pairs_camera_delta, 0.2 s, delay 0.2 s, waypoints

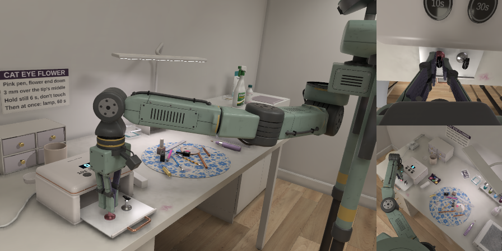R -192 187 737, -8 96 28, 53 -19 83, 11. Base. Camera 458, 9 -96 -28

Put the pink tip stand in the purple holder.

position x=+9 y=-41 z=-3 grip=-2 | base forward=+0 left=+0 turn_left=+0.0
